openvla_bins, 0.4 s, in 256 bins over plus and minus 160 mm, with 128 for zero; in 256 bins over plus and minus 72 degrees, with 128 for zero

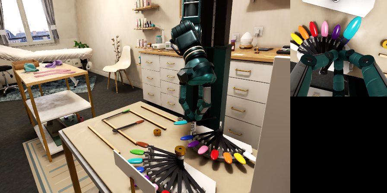R 148 52 543, 2 98 21, -38 -19 91, 0, tips 0 -9 153, 6 4 152, -6 4 153. Base. Camera 377, -6 -93 -35

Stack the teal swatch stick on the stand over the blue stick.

142 138 132 142 154 133 0 128 128 128 128 128 128 128 128 128 128 128 128
